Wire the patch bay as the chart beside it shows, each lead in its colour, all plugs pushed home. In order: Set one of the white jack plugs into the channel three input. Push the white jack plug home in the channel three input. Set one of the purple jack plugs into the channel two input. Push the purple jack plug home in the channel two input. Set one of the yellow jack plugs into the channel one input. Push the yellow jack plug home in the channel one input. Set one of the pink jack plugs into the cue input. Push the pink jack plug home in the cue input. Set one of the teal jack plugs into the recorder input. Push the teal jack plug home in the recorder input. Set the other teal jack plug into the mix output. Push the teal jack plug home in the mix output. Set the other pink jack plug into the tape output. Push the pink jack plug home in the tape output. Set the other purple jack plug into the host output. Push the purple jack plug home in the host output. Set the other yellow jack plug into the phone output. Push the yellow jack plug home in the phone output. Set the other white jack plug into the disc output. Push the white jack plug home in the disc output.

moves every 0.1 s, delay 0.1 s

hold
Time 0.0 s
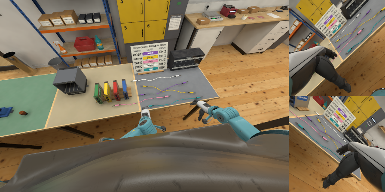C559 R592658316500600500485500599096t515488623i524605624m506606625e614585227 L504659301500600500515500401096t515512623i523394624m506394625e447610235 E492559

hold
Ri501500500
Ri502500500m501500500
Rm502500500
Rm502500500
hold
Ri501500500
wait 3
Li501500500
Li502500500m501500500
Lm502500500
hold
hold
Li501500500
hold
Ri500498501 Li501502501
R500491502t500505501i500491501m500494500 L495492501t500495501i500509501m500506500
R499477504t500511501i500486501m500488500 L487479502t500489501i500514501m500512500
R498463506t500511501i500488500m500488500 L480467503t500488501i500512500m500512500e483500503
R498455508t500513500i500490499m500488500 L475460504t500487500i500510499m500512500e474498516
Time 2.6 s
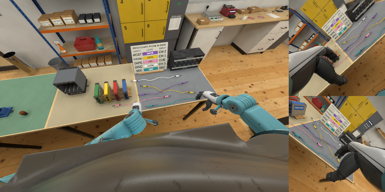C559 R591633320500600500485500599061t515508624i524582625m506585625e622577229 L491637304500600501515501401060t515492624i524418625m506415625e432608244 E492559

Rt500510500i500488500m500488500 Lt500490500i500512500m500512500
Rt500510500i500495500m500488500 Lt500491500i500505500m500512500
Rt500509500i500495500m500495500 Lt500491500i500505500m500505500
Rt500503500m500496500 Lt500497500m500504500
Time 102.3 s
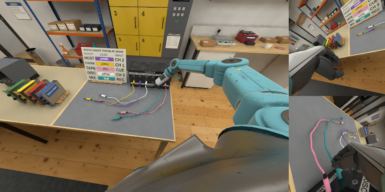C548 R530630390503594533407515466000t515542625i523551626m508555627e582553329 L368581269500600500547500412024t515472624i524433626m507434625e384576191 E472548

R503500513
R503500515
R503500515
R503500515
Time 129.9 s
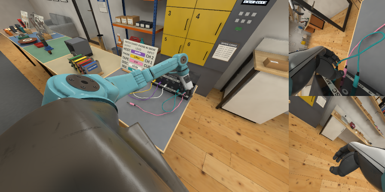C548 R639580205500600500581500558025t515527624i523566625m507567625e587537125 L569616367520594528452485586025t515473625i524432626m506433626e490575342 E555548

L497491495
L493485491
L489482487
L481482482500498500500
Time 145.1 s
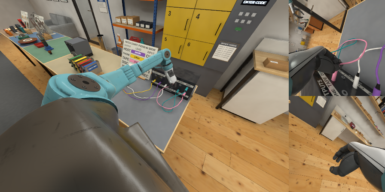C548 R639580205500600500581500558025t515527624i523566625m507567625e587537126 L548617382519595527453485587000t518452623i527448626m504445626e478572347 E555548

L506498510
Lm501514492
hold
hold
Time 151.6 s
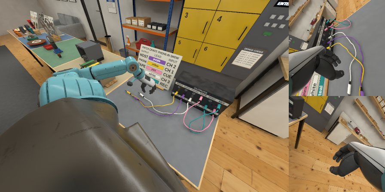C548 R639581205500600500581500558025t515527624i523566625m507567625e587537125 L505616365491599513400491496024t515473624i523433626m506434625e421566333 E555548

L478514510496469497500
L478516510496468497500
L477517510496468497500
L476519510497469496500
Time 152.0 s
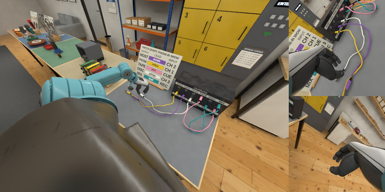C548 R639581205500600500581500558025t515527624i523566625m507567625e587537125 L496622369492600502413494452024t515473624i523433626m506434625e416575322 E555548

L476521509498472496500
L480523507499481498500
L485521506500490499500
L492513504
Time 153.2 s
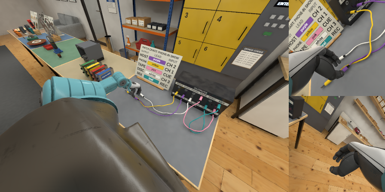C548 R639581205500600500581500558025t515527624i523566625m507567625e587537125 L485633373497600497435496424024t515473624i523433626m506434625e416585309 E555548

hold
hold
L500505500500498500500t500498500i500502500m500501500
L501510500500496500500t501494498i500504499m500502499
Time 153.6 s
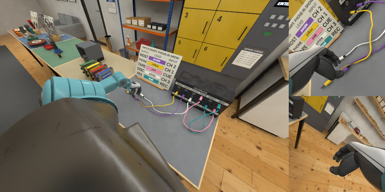C548 R639581205500600500581500558025t515527624i523566625m507567625e587537125 L485633373497600497436496424024t515473624i523433626m506434625e416585309 E555548

L502512500499496500500t500499500i500502500m500501500
L501512501499496500500t500497500i500502500m500501500
L501513501t501489497i499505498m500505498
L500512500t500499501i500502500m500502501
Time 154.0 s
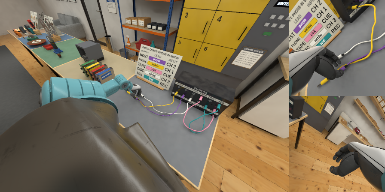C548 R639581205500600500581500558025t515527624i523566625m507567625e587537125 L486639373497600496440495420018t515469624i523436625m506435625e418588308 E555548

L498507497t500494498i500504499m500503499
L496502494t499505502i501498501m500499502
L495500493
L494500493
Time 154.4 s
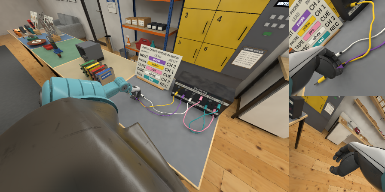C548 R639581205500600500581500558025t515527624i523566625m507567625e587537125 L485641372497600496440496420012t515465623i524439625m506438625e418589306 E555548

L494500494
L495500494t500501500
L498501497
L501501500m501501499
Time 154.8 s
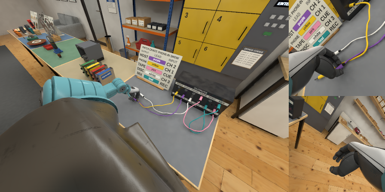C548 R639581205500600500581500558025t515527624i523566625m507567625e587537125 L483641369497600496440496420016t515468624i524437625m506437626e416588303 E555548

L501504501
L500506500
L500505500
L499504500500500500500m500499501
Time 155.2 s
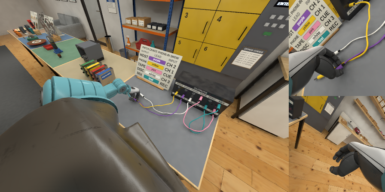C548 R639581205500600500581500558025t515527624i523566625m507567625e587537125 L483642370498600497440496420015t515469624i524438625m507438625e416588304 E555548

L499504499i500499501
L499504499t500495500i500502501m500504501
Li500503501
Lt500495500i500504500m500505500
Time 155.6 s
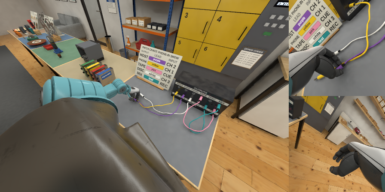C548 R639581205500600500581500558025t515527624i523566625m507567625e587537125 L483642370498600498440497420012t515467624i524440625m507440626e416589303 E555548

Lt500501500i500505500m500501500
Lt500494498i500503499m499504498
Lt502484494i499507497m499508496
Lt502482494i498508497m499509496
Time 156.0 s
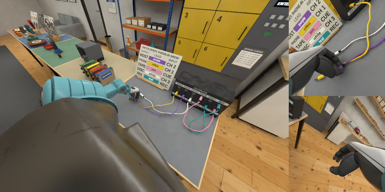C548 R639581205500600500581500558025t515527624i523566625m507567625e587537125 L483642370499600498440497420008t515465624i524442626m507442625e416589303 E555548

Lt501489497i499506498m500506498
L499500498t500494499i499503499m500504499
L499491498
L502478499500503500500
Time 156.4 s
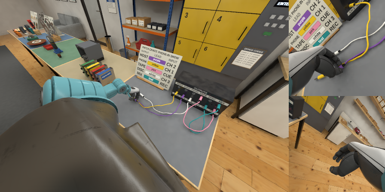C548 R639581205500600500581500558025t515527624i523566625m507567625e587537125 L483641369498600497440496420007t515464624i524442625m507443626e416589303 E555548

L507467498500509500500
L513465497500514500500t500496499i500502500
L520468496500518500500t500497499i500502500m500502499
L520477496500516500500t500500501i501501501m500503501
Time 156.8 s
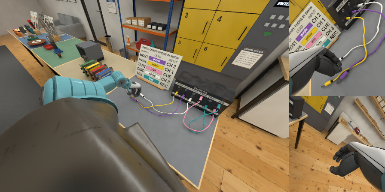C548 R639580205500600500581500558025t515527624i523566625m507567625e587537125 L487628369498600498429497430000t515457623i523445624m506446624e413583308 E555548

L511489498i501502501
L503497499500502500500i501503501
L500500500
Lt501489496i498505498m499506497
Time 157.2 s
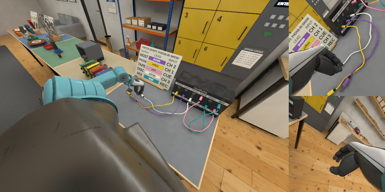C548 R639581205500600500581500558025t515527624i523566625m507567625e587537125 L491623368497600498421497438000t515459624i524447626m507448626e414579314 E555548

L500500500t502481493i497508496m499510495
L495505501500496500500t501486494i498505497m499506496
L488512504500491500500t500499499i500498499m500497499
L483517505500487500500t500511501i501491501m500489501
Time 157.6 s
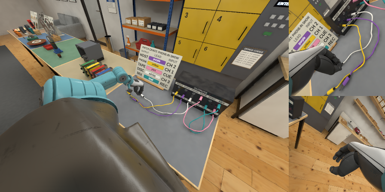C548 R639581205500600500581500558025t515527624i523566625m507567625e587537125 L490625368497600498424497435000t516455623i523448625m506450625e413580313 E555548

L482518506500485500500t500514501i501490501m500488501
L484519505499485500500
L487521504499487500500i500497500m500496500
L491520503500492500500
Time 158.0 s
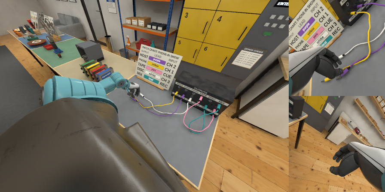C548 R639581205500600500581500558025t515527624i523566625m507567625e587537125 L483633370498600497439496421015t515468624i524438626m506438625e414585306 E555548

L496517502
L499513501
L500510500
L500506499
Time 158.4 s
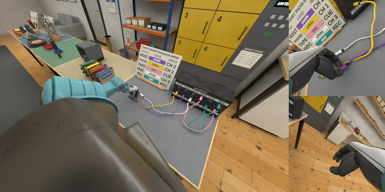C548 R639581205500600500581500558025t515527624i523566625m507567625e587537125 L481640371498600497443496418016t516469624i524438626m506438625e415588303 E555548

hold
hold
Lt499497501i500504500m500504500
Lt499496501i500506500m500505500
Lt500496500
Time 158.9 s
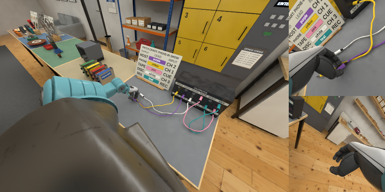C548 R639581205500600500581500558025t515527624i523566625m507567625e587537125 L481641371498600497443496418013t515468624i524440626m506439625e415588303 E555548

Lt500494500i500506500m500505500
Lt500494500i500506500m500505500
Li500502500m500505500
Lt500498499i499503499m500501499
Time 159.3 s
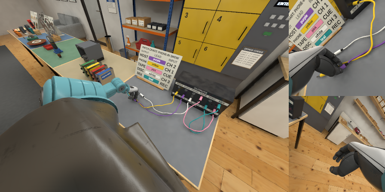C548 R639581205500600500581500558025t515527624i523566625m507567625e587537125 L481641371498600497443496418003t515464625i525446626m506445626e415588303 E555548

Lt501493497i499504498m500501498
L499501499
L497501497t501493498i499504499m500502499
L496501494m500503500
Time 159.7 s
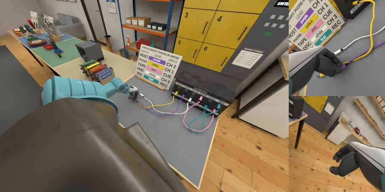C548 R639581205500600500581500558025t515527624i523566625m507567625e587537125 L481640371498600497443496418000t515461624i524447625m506445624e415588303 E555548

L495501492t500496499i499503499
L495501492
L495502492500499501500
L494502492
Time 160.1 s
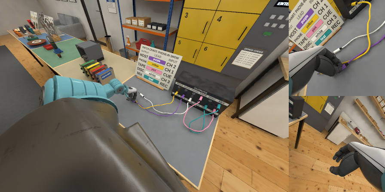C548 R639581205500600500581500558025t515527624i523566625m507567625e587537125 L479640368498600497443497418000t515459623i523449625m506446625e414588300 E555548

L494502492
L495503493m500501499
L497503495t500503500i500497500m500497499
Lt500510501i501489501m500490500
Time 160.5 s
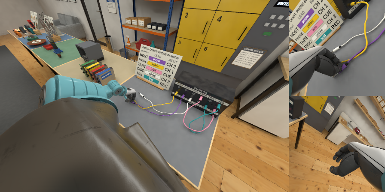C548 R639581205500600500581500558025t515527624i523566625m507567625e587537125 L477640365498600497444497417000t515458623i524448625m506446625e412587297 E555548

Lt500514501i501487501m500488501
Lt500512501i500487500m500490501
Li500490499
Li499496499
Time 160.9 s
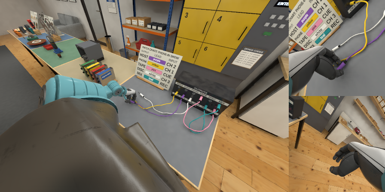C548 R639581205500600500581500558025t515527624i523566625m507567625e587537125 L477641365498600497444496417022t515471624i524435625m506435625e412587296 E555548

Li500499500
L500499501i500502501
L500496501
L501493499
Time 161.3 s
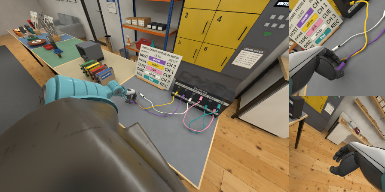C548 R639581205500600500581500558025t515527624i523566625m507567625e587537125 L477641365497600497444496417025t515473624i524433625m506434625e412587296 E555548

L504489497
L505489497
L503493498
L501498499
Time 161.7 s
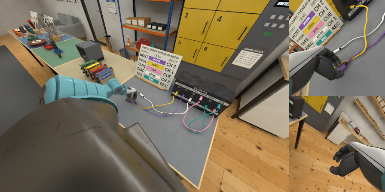C548 R639581205500600500581500558025t515527624i523566625m507567625e587537125 L478636364498600497444496417024t515473624i524434626m506434625e412587297 E555548

hold
hold
L501504501500495499500t500497500i500503500m500503500
L501507501500490499500t500493499i500504499m500503499
L501508501500488500500t500498500i500503500m500502500
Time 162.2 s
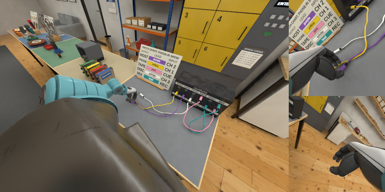C548 R639581205500600500581500558025t515527624i523566625m507567625e587537125 L479637364498600497446496416023t515473624i524434626m506434625e412588296 E555548

L501508502500488500500t500495499i500504499m500503499
L500507501t501489497i499506498m500506498
L499506499500497500500t500501500i500499500m500500501
L499505498m500498501
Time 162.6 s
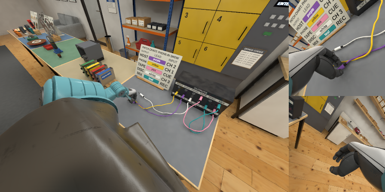C548 R639581205500600500581500558025t515527624i523566625m507567625e587537125 L479640364499600496459496409012t515466623i524440625m506438624e417593293 E555548

L499504497500500500500
L499504497
L499504499
L500503500
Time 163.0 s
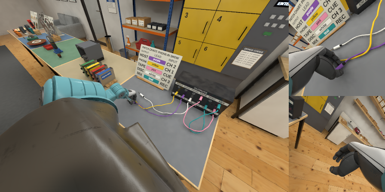C548 R639581205500600500581500558025t515527624i523566625m507567625e587537125 L478642363499600496460496408017t515469624i524437625m506437625e417593292 E555548

hold
L500501500
Lt500498500i500502500m500503500
Lt500496500i500504500m500505500
Li500505500
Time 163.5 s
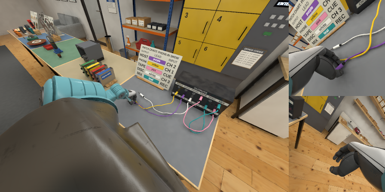C548 R639581205500600500581500558025t515527624i523566625m507567625e587537125 L478643363499600497460497408017t515469624i524437625m506437625e417593292 E555548

Lt500496500i500505500m500505500
Lt500501500i500501500m500503500
Lt501492497i499504498m500504498
Lt502482494i498508497m499507496
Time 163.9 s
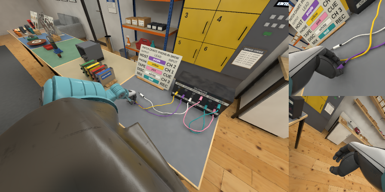C548 R639581205500600500581500558025t515527624i523566625m507567625e587537125 L478642363499600497460497408011t515468624i524440626m507442626e417593292 E555548

Lt503474490i498512495m499510494
Lt502476491
Li498512496m499511495
hold
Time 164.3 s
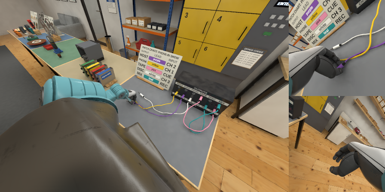C548 R639581205500600500581500558025t515527624i523566625m507567625e587537125 L478643363499600497460497408008t516465624i524441625m506442625e417593292 E555548

hold
L500492500
L500483500500501500500
L504473500500506500500
L509467499500512500500
